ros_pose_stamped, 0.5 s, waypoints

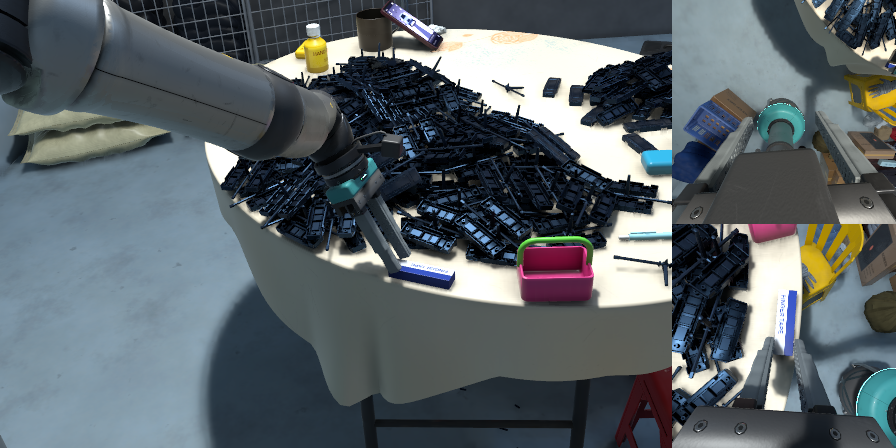R 423 -417 769, -16 -43 -89, -93 36 -1, 25. L 397 -57 1063, 0 0 -100, 0 -100 0, 80. Camera -422 -479 1379, 83 14 -54, 10 -99 -10
right_pose: {position: {x: 0.4233, y: -0.4170, z: 0.7692}, orientation: {x: 0.549, y: -0.802, z: 0.135, w: 0.191}}
right_gripper: {position: 0.0247}
left_pose: {position: {x: 0.3971, y: -0.0575, z: 1.0633}, orientation: {x: 1.000, y: 0.000, z: 0.000, w: 0.000}}
left_gripper: {position: 0.0800}

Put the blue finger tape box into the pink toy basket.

right_pose: {position: {x: 0.4190, y: -0.4221, z: 0.8132}, orientation: {x: 0.587, y: -0.782, z: 0.115, w: 0.173}}
right_gripper: {position: 0.0187}
